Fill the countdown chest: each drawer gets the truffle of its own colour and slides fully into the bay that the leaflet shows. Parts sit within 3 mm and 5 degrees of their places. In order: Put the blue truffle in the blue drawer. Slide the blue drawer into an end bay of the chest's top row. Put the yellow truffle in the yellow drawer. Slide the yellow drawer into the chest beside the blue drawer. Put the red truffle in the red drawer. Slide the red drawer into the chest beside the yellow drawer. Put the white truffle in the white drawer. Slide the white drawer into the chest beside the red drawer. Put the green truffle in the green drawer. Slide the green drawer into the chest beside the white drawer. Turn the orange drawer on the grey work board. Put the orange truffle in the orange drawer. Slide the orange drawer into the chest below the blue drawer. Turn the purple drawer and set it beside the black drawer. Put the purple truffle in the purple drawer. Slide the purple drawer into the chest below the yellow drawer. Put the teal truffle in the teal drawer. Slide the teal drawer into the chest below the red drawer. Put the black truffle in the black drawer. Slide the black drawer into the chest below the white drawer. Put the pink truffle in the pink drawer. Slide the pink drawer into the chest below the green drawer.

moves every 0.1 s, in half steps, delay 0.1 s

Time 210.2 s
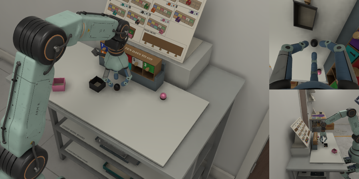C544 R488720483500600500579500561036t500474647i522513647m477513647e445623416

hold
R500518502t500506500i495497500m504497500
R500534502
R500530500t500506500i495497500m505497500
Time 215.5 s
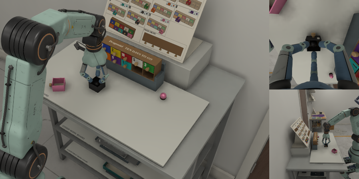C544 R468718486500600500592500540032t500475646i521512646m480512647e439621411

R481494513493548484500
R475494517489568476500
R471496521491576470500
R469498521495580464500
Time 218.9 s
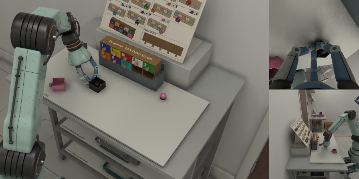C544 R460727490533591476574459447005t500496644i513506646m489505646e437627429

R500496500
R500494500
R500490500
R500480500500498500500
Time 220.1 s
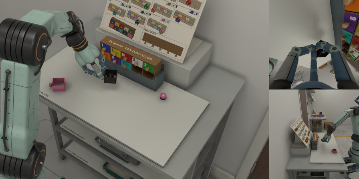C544 R472714484542591498591458495005t500495644i513506646m489505646e436619408

R553498468500426498500m511497494
R551496470500432496500
R547496474500438496500i488496494
R549498482500440498500
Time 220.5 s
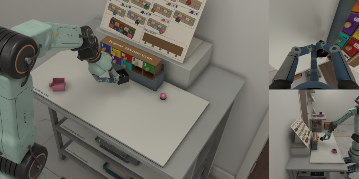C544 R485713478536590523577457547005t500495644i513506646m489505646e432616394

R553500488498444498500
R550498498500452496500
R538498508500468496500
R523500513500484498500
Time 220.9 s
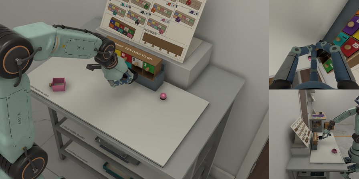C544 R495713476526590535554456572005t500496644i513506646m489505646e429616394

R512500508i488497494
hold
hold
hold
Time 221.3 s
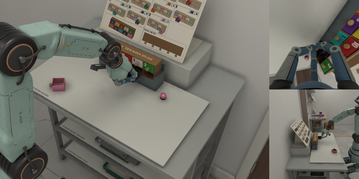C544 R498713478525590537551456574005t500496644i513506646m489505646e431616397

hold
R504502506498496500500
R510502512498492500500
R515502519
R517500521500498502500
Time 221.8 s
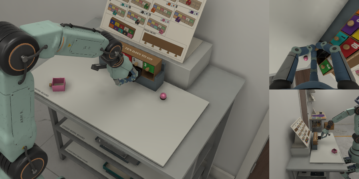C544 R498713479524590536548456576005t500496644i513506646m489505646e432617398

R517500525
R517500527
R513502523
R509502516
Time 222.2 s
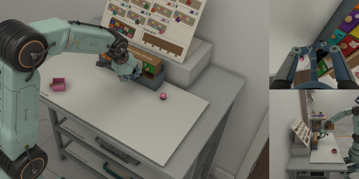C544 R502713485523590536548457576005t500496644i513506646m489505646e436618403

hold
R502500502
R500500500
hold
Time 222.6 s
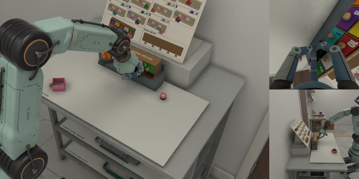C544 R503714487523590536548457576004t500496644i513507646m489505646e438619405

Rt500502499i491497496m509498496
Rt500501500i497499499m503499499
Rt500499500i501501500m499501500
Rt500497500i503502500m497502500
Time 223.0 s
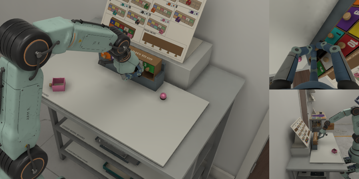C544 R503714487523590537548457576005t500495645i513507646m488505646e438619405

Rt500495500i504502500m496503500
Rt500488501i506504500m494504500
Ri503502500m496504500
Rt500492501i499500500m498502500
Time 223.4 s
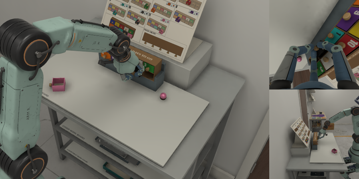C544 R503714487523590537548457576016t500489645i517509646m484508646e438619405

Rt500496501m501501500
R494500492i498500500
R489500486
R482500489502500498500
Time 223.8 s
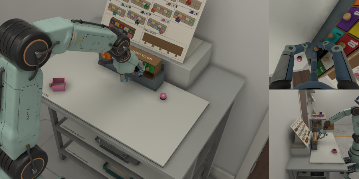C544 R503714486523590537548457576022t500481646i517509646m483510646e437618404

R480502495
R482502505504500498500
R488502512504500498500
R499500518
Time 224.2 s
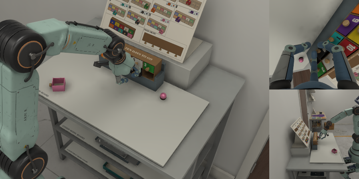C544 R499714485524589538548455576022t500481646i517510646m483510646e435617401

R509500518
R509500514
R506500508
hold
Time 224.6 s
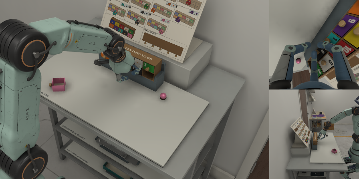C544 R500714488524589539547454575022t500481646i517510646m483510646e437618403

hold
hold
R496498494t500493500i506503500m494503500
R492496488
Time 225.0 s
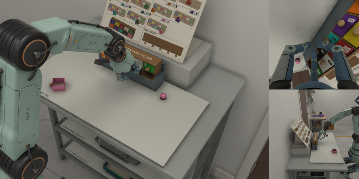C544 R500714489524589539547454575022t500481646i517510646m483510646e437618404

R489496480498496500500
R491500470492490502500
R506504452484482505500
R525504437480476507500
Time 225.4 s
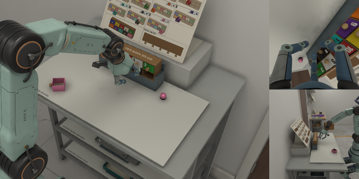C544 R498714483521591537543458579035t500474646i522513646m478513646e435617401

R551506432478472507500
R575508433474470509500
R590510442474470509500
R594510452474472507500
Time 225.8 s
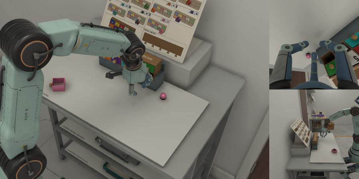C544 R510715468509597524527474593036t500474646i523513646m478513646e439619405

R589510472474472505500
R578508499478474505500
R565508531480476503500
R550508548482480501500
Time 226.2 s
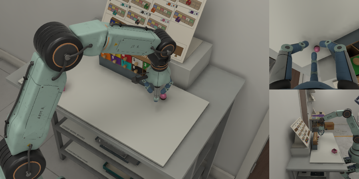C544 R529717464500600508507492599036t500474646i522513646m478513646e456626414

R530514541488486500500
R517520525494492498500
R508514512
R502504504500500500500
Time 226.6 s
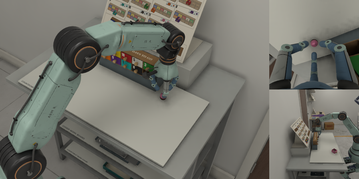C544 R534720472500600500498500600036t500474646i523513646m478513646e466635423

R500500500500500500500
hold
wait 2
R498518498t500504500i496498500m503498500
R498534498
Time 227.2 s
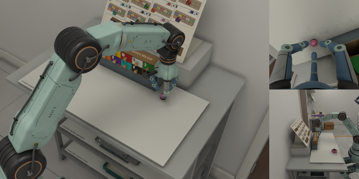C544 R535720472500600500498500600036t500474646i523513646m478513646e466636423

R500528498t500504500i496498500
R500516500t500504500i496498500m503498500
R500506500t500504500i496498500m503498500
R500502500t500504500i496498500m503498500
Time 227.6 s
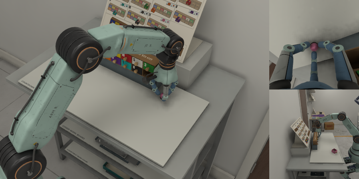C544 R534726472500600500498500600027t500479646i518511646m481511646e467636424

Rt500504500i496498500m503498500
Rt500501500i498499499m501500500
Rt500504498i494496497m505497498
Rt500507496i491494494m509495495
Rt500508496i489493494m511494494
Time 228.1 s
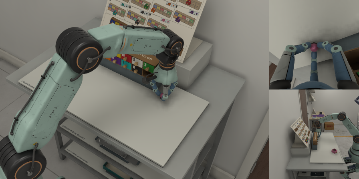C544 R534726472500600500498500600022t500482647i516510647m482510647e467636424

Ri490494495
R500498500t500504499i494497498m506497498
R500486500t500503499i496499499m504497499
R500468498i497500499
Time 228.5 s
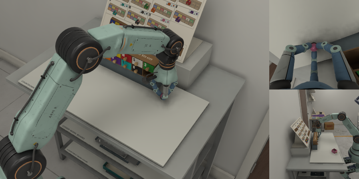C544 R534725472500600500498500600016t500484645i513507645m485509645e467636424

R496440494t500503499i497500499
R490424488500502500500t500501500i499499500
R483442479500504500500t500501500i499498500m501500500
R481472479500504500500t500500502i501499502m500500502
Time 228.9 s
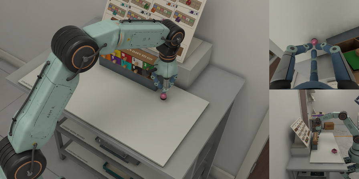C544 R534714470500600500498500600009t500487644i510507644m488506644e464633421

R488492490t500501502i500500502
Rt500502502i499500502m501500502
R500500500t500504501i497499501m503499501
Rt500505500i496498500m504498500
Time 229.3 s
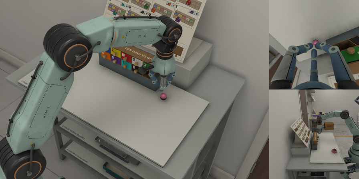C544 R531710468500600500500500600009t500488647i510506646m488507646e460630419

R500500500t500506500i496497500m504497500
Rt500503500i498498500m502499500
R502504502t500487499i512507500m489506500
R504508504t500483499i516509499m486508499
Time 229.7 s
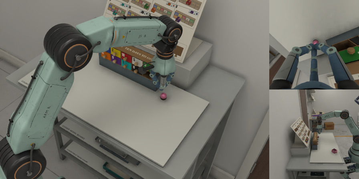C544 R531710468500600500500500600001t500492647i507504647m491505647e461631419

R510516508500498500500t500483500m487508500
R513526515t500491500
R515532517500498500500
R513532515500498500500
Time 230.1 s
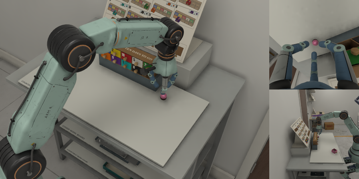C544 R532713469500600500499500600033t500475647i521512646m479512646e463633421

R510528508500498500500
R506520504
R502510502
R500504500
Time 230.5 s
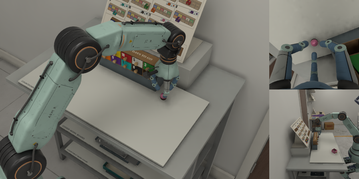C544 R535720472500600500498500600037t500473647i523513646m477513647e466636423

hold
hold
hold
R498518500t500505500i496498500m504497500
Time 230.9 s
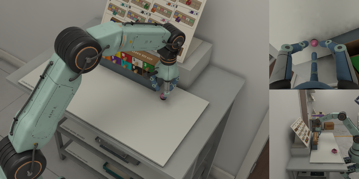C544 R535720472500600500498500600037t500473647i523513646m477513647e466636423

R496534500
R498528500t500505500i496498500m505497500
R500516500t500505500i496498500m505497500
Rt500505500i496498500m505497500
